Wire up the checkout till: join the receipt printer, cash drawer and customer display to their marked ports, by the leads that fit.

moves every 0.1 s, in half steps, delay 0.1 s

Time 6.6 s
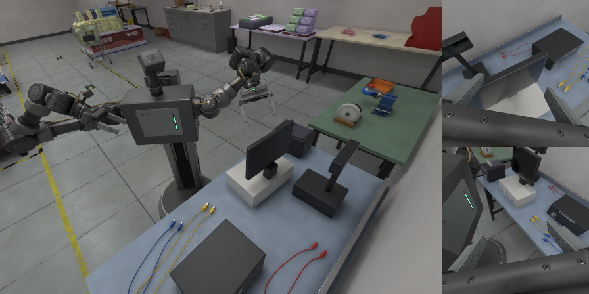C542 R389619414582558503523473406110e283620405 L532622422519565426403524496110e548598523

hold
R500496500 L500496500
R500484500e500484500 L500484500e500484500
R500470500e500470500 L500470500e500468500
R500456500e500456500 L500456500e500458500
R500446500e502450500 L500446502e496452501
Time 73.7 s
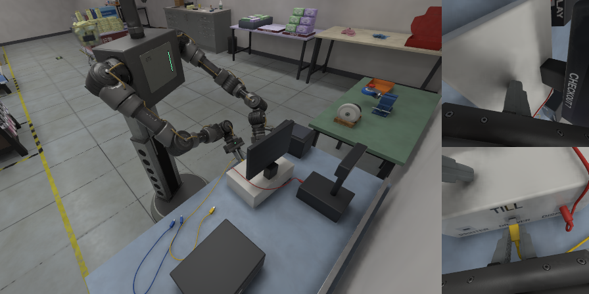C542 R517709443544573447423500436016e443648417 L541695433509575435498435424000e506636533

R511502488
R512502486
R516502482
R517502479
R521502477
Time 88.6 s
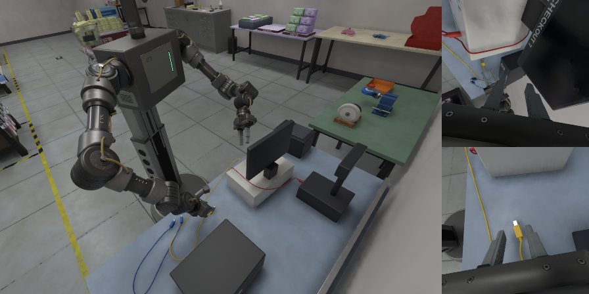C542 R473708373535582544578500437036e407603342 L515659424496555416557432453036e499644536

R498502502
hold
hold
R502516500500494500494
R506532501500490500500
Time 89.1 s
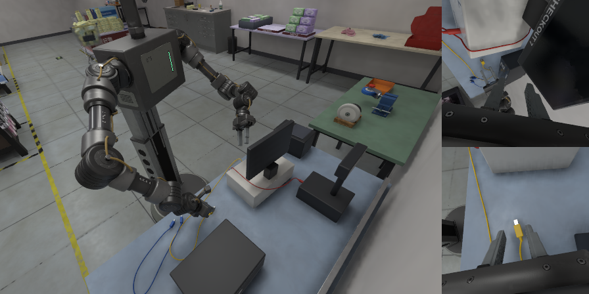C542 R473709374534583544579500439036e408604343 L515659424496555417557433453036e499644535

R506538503500490500500
R506534503
R503526504
R503518504500500500500
R500510500
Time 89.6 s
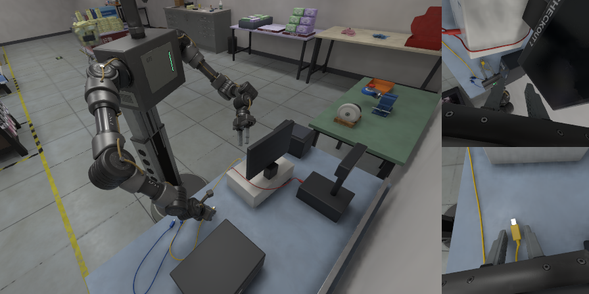C542 R475717374531583546583500444030e413609346 L515659424496555417557433453036e499644535

R500506502
hold
hold
R500500500500500500470
hold
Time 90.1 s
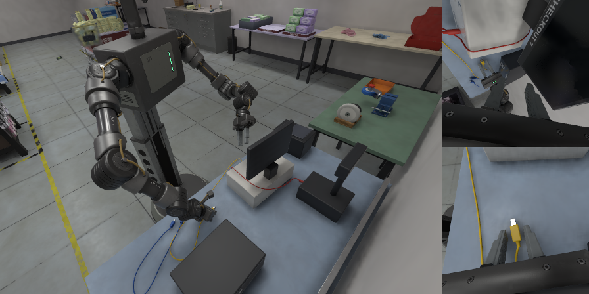C542 R475719375531583546583500444030e413610347 L515659424496555417557433453036e499644535

hold
hold
hold
hold
R500496500 L498498500
R502474500499496494500 L491496493498498502500
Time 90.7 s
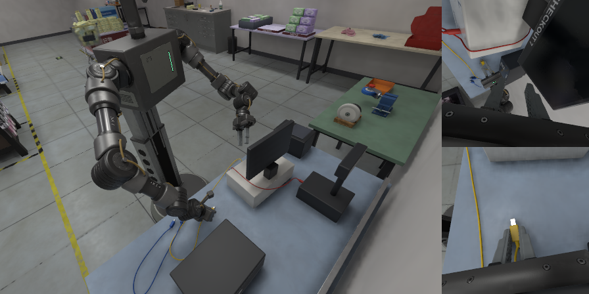C542 R475718375531583546583500444014e413610347 L515659424496555417557433453036e499644535

R502446502500490486500 L484494486497496506500
R507418505503484477500 L473492478495492511500
R512402511504482473500 L464492473494490513500
R521394517504480471500 L457492468494488517500
R529396522504480469500 L457494466493486519500
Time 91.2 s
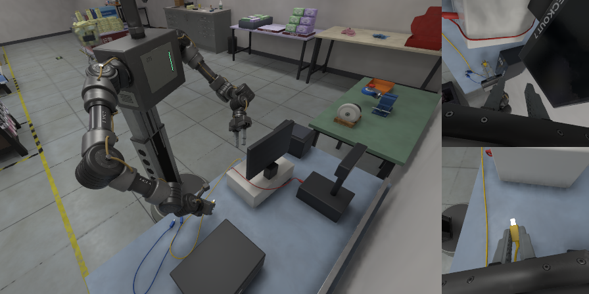C542 R477701376539577551587487453014e404599340 L508657418496551414565436459036e494648531

R539404531506480471500 L457494466493484521500
R544414538508480473500e503472495 L457498470495484521500e452530472
R542422541513478474500 L464498475497486519500
R538432539515478476500 L471500480496488515500
R532440538519480479500 L478498485495490511500
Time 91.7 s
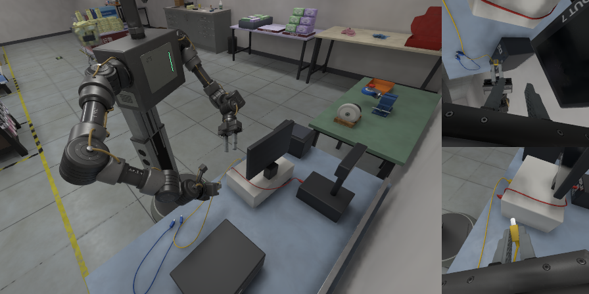C542 R486677385546562564589467468014e404592339 L498657411499547412580448472036e483654525

R529446536520480481500 L480498487497492510500
R525454533518480483500 L484500490499494508500
R518462528516484486500 L489498491499496506500
R513472520514488488500 L493500495499496506500
R508480513509490493500 L495500497499496504500
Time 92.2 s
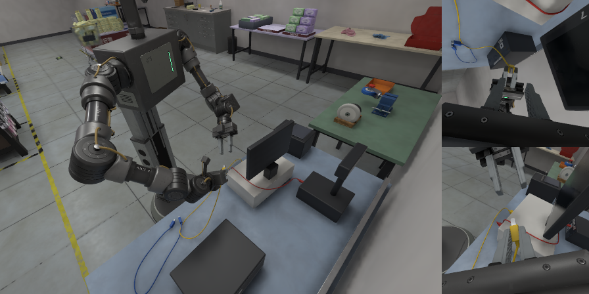C542 R493665393542543580587457477014e409594341 L494656407501545411586454478036e478656523

R505490507505494495500 L496500499498498502500
hold
hold
hold
hold
B501500499
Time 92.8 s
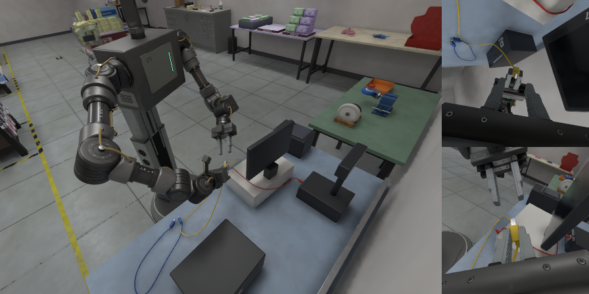C542 R494663394541539583587455478014e410595341 L493656407501545410587455479036e478657523

B503500492
B505500479
R500500498 B509500464
R497500494 B512499452
L497500494 B515499442
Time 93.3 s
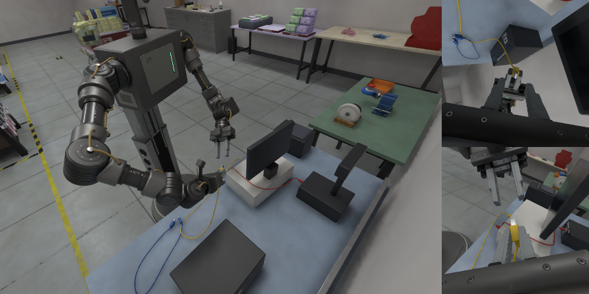C542 R485663381550539577584455469014e398595339 L486656394491544411584455469036e483657513

B517499434
R498500500 B519499428
B520499424
R498500500 B520499423
B520499425
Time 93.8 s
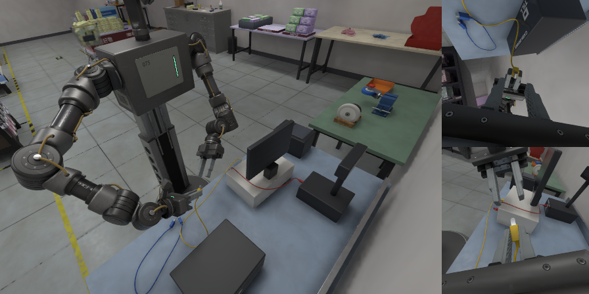C542 R462663357567539563574455449014e365595337 L466656370470545416574455450036e492657484

L498500500 B518499430
B516499437
B514499447
L501498504 B511499459
R503498504 B507500473
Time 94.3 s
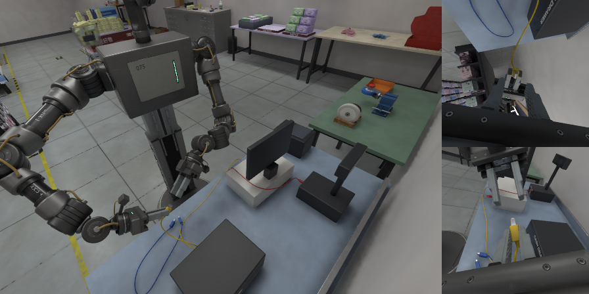C542 R437663341579539547561455435014e338595343 L444656352453545424561455435036e494657458

R505498503 L505498503 B503500486
R505498503 L505498503
hold
hold
hold
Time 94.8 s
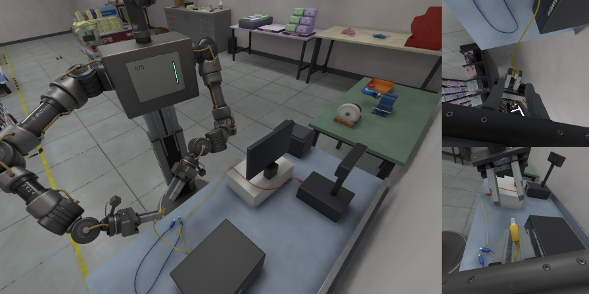C542 R435663340580539545560455433014e336595344 L442656351451544425560455434036e494657456

hold
hold
L492508487500500500488
L482516474
L477520469
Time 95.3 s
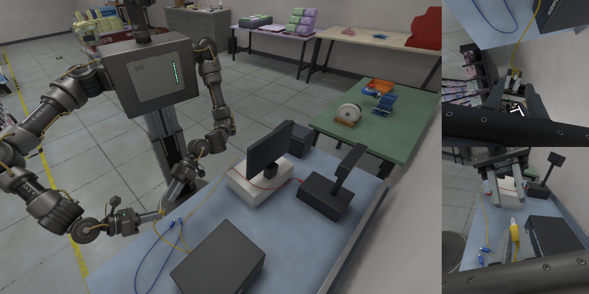C542 R435663340580539545560455433014e336595344 L440658349451545425560455434036e493656454

L479518469
L485514476
L490510485
L495506493
L497500496500500500500
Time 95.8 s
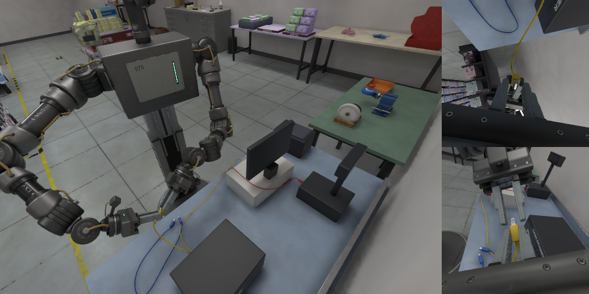C542 R435663340580539545560455433014e336595344 L436661343451545425560455434024e489655451

hold
L500500500
L500500500500500500476
hold
hold
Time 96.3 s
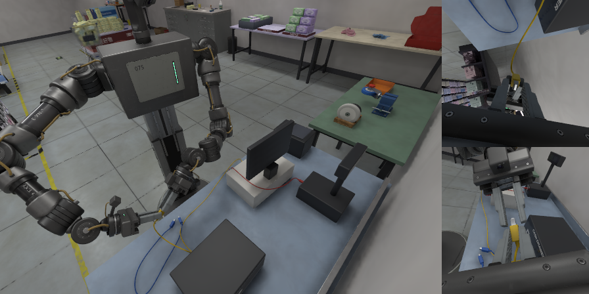C542 R435663340580539545560455433014e336595344 L436661343451545425560455433017e489655451

hold
hold
hold
R500500500500500500519
hold
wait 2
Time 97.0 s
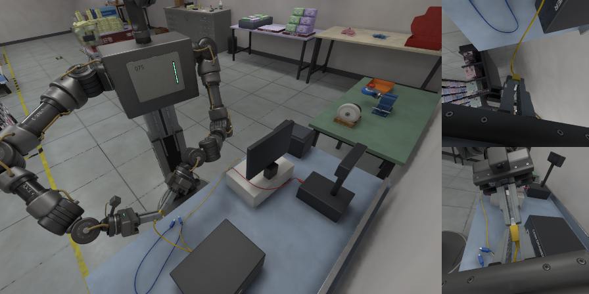C542 R435663340580539545560455433026e336595344 L436661343451545426560455433007e489655451

hold
hold
L500500500497504494500
R500500502504498497500 L500500500482518472500
R500500502505496493500 L500500502464532446500
R500500502507494491500 L502500502454540432500
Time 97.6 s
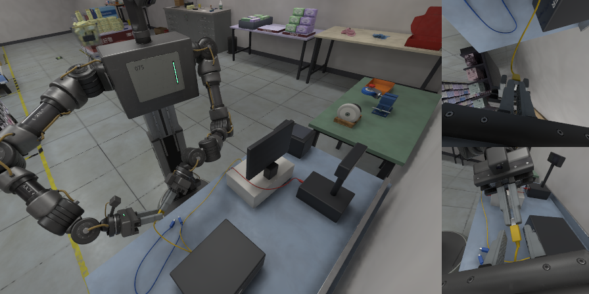C542 R435663340580537547560456433033e336596344 L436661343450545426547442433007e494653450

R502498500509494491500 L502500500454542430500
R502498502509494491500 L500500500454544430500
R500498500507494491500 L500500502454544430500
R500500500507494491500 L500498502452544430500
R500500502509494491500 L500498500454540434500
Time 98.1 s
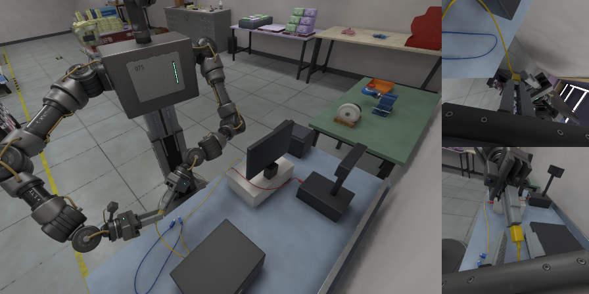C542 R435663340580527553560455433033e339601344 L436661343451545426475411462007e507645445

R502500502509494491500 L500500500464532446500
R500498500507494493500 L500500500475522463500
R500500502 L500500500485514478500
R500500502502500498500 L500500502492508487500
L500498502
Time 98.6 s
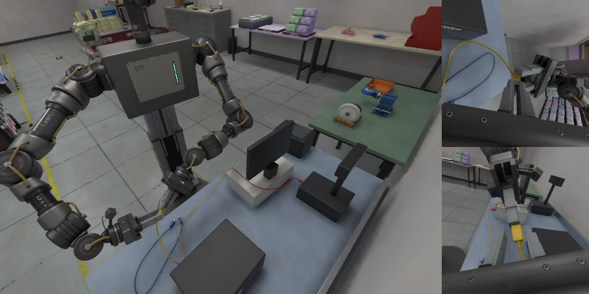C542 R435663341579520558560456433033e341605345 L436662343451545426438422494007e512640443

hold
L500498500500500500500
R500500500500500500467 L500500500
hold
hold
hold
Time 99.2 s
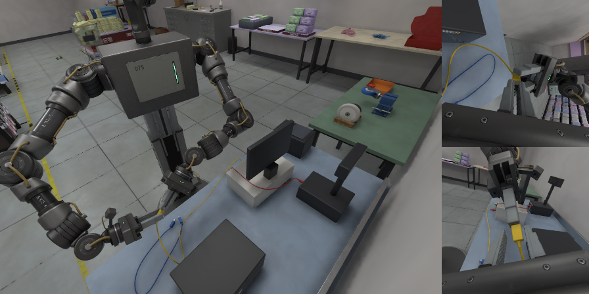C542 R435663341579519558560456433024e341606345 L436661343451545426437423495007e512639443

hold
hold
L502498498498500500529
hold
R498500502
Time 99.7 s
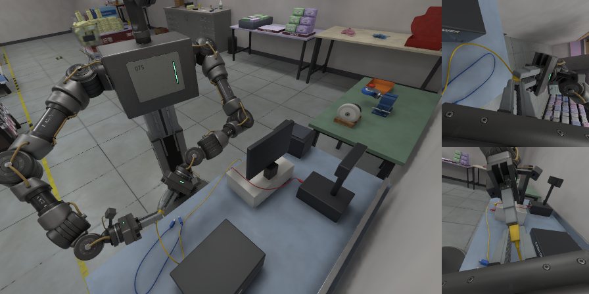C542 R435663341579519558559455433016e341606345 L436661343450545426437423496021e512639443

hold
hold
hold
L503498504
L510492513
L518484526
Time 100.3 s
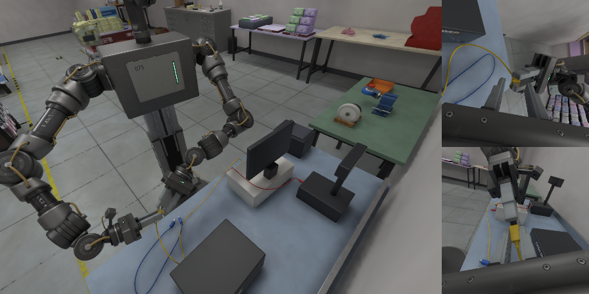C542 R435663340579519558560456433016e341606345 L437661343450545426437423496036e513640443

L526476539
R502500502 L530474542
R504502501501508504500 L522482529501500496500
R508504501503516506500 L515492508505500491500
R514508502505526509500 L515496494506502487500
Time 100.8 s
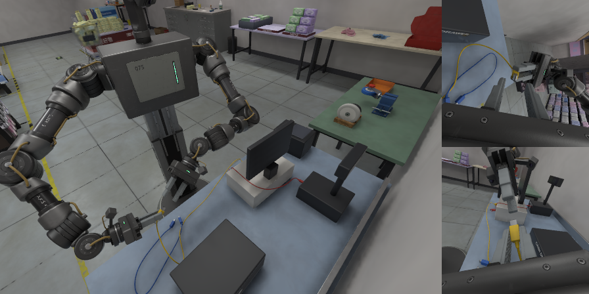C542 R436663341581520555558457431016e339606346 L443656351452546426435424495036e520638447

R523514505508530511500 L525494488508502485500
R531518508508534513500 L535490487508502483500
R538522513506536513500 L542486486508502483464
R538522515506536513500 L546484485508502483500
R541522517506536513500 L548484483508502483500
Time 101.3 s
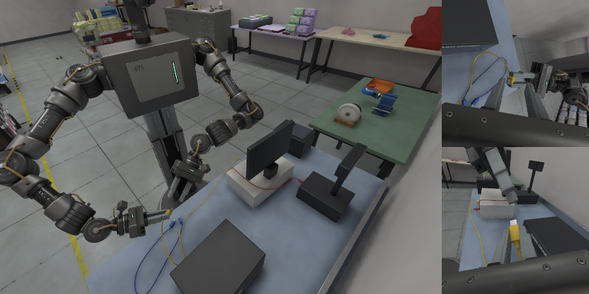C542 R443668343591527532540467414016e333609349 L451654348458557430425434491026e524627440

R539524517508534513500 L550490479507502481500
R539526517508536513500 L553494476507504479500
R539528519510536513500 L559500476509506477500
R539528521510536513500 L563506475509508475500
R540528523510534511500 L567516474510508470500
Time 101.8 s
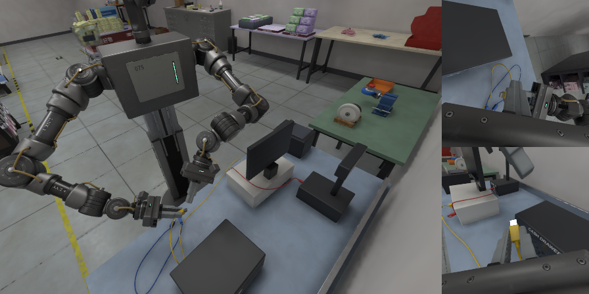C542 R454674347593536505514477404016e336616351 L465652342467569436414450491000e527614434

R538530525510534511500 L571524472510510468500
R536532525512534511500 L571530470509512466500
R533530522512534511500 L569536470509512466500
R530534516512534511500 L561542473510510470500
R528540510512534511500e549540515 L554546478509508475500
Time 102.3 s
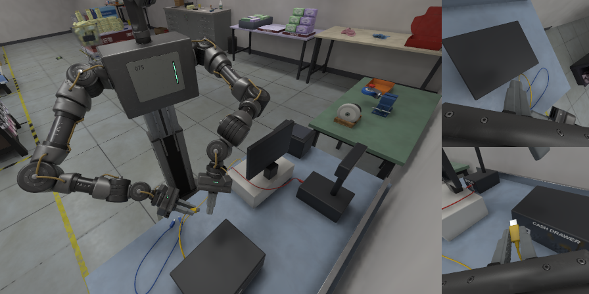C542 R463682353587546481486487402016e346628355 L483660335483582445403477497000e524603426

R527544502512534511500e553540517 L544550482505506477500
R524546497512534511500e551540521 L534552485503506481500
R521550493512536511500e552540525 L527556488504506485500
R521550489514536510500 L519556491504504487500
R518552487513534508500 L513558494503502492500
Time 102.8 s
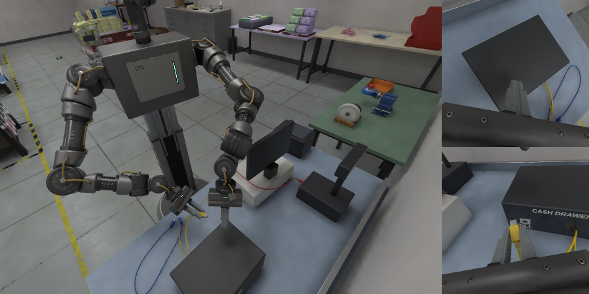C542 R470694353573556462456495410016e360638360 L493674330494586450400494502000e516604422

R516552484511534509500 L510556497501502494500
R514548484509532509500 L508554499501502494500
R514542486509528509500 L506546499
R510532486509522507500 L502538500500500498500
R507526489507516505500 L500528500500500498500
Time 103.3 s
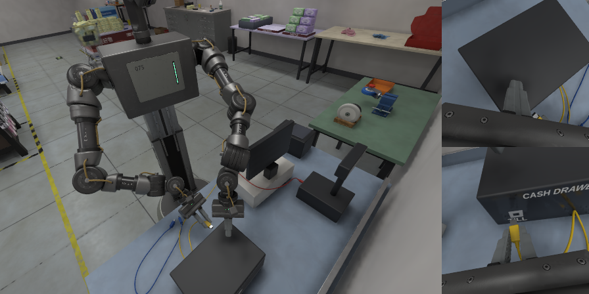C542 R474707349556566450434500425016e371645367 L495687330497587451400499504000e510610421

R503514494 L500516500
hold
R498498500500502500500
hold
R500500500500500500500
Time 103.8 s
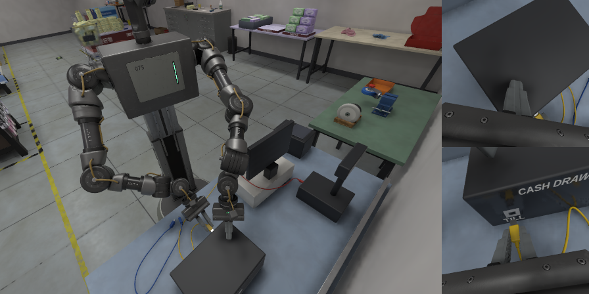C542 R474709348552568448429500429016e373646369 L495690329498587451400500504000e509611421

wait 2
L500500500
L500506500
L498510500
L498508500
hold
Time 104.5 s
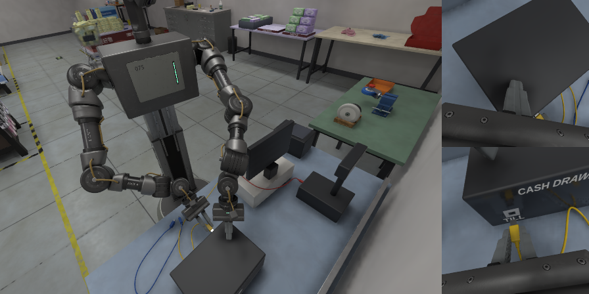C542 R474709347552568448429500429016e373646369 L495692329498587451400500504000e508611421

hold
hold
R502500500 L500502500
R506498497 L500506500
R507498493 L500508500
R507498493 L500508500
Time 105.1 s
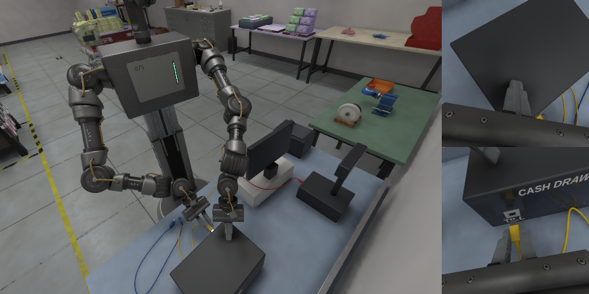C542 R475709347552568448429500429016e374646368 L495692329498587451400500504000e508612421

R509500493 L500514500
R509500493 L500518500
R509502491 L500522500
R509502489 L500524500
R509502489
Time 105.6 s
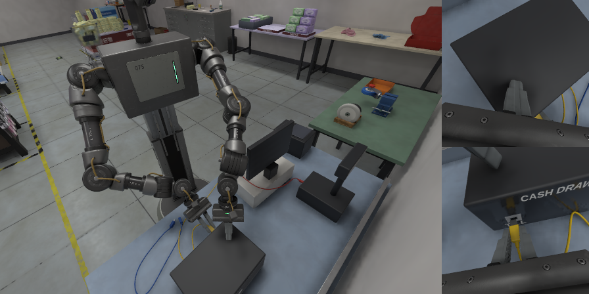C542 R477709345552568448429500429016e376645369 L495692329498587450400500504000e507612421

R507504489 L500526500
R509504489
R508502487
R512502484
R514502482 L500526500
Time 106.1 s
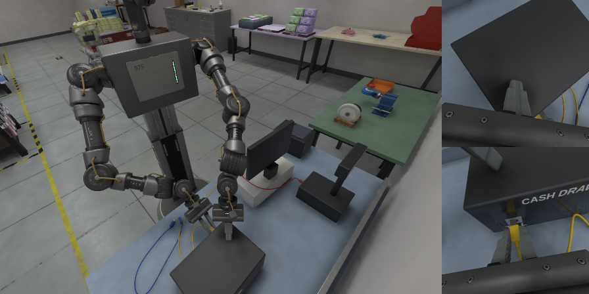C542 R478709345552568448430500429016e377645369 L495692329499587450400501503000e507612421

R517502477
R521502475
R522502473
R526502468
R528502466
